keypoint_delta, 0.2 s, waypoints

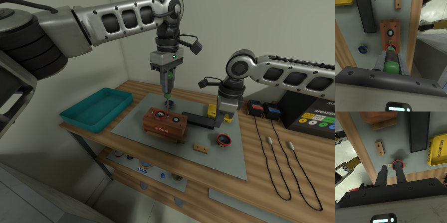R 189 300 299, 1 100 1, 36 -1 93, 22. L 1 193 371, 1 100 1, -61 1 -79, 29. Base. Head 0 40. Camera 1295, 0 64 77, 100 0 0

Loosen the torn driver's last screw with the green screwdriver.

R500500501500501499500501499 L501506502526500516471500478 B500500500
